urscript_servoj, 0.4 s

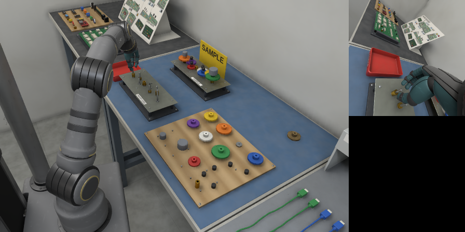R joints -48 27 26 76 -23 44 19, 285 512 86, 0 0 -100, 50 87 0, 18, tips 12 24 105, 20 55 105, 5 55 105. Torso joints 363. Base. Camera 179 -505 669, 20 74 -64, 97 -25 1
servoj([-0.8291, 0.4660, 0.4552, 1.3240, -0.3973, 0.7749, 0.3255])
rq_move(198)
set_thumb([0.012, 0.024, 0.105])
set_index([0.020, 0.055, 0.105])
set_middle([0.005, 0.055, 0.105])
set_torso([0.363])
set_base([0.000, 0.000, 0.0000])

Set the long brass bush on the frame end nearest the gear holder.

servoj([-0.6708, 0.1952, 0.4627, 1.5784, -0.2557, 0.7597, 0.2748])
rq_move(197)
set_thumb([0.013, 0.024, 0.105])
set_index([0.019, 0.055, 0.105])
